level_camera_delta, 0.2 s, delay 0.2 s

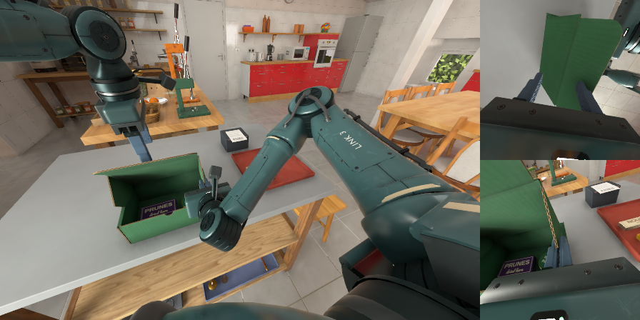R -109 341 348, -35 30 89, 93 1 37, 2. L -220 197 319, -3 99 11, 37 11 -92, 66. Base. Head -26 36. Camera 448, 0 59 81, 100 0 0

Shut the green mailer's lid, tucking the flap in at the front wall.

R500500501499500500498 L503544489499500500501 B500500500 E500500
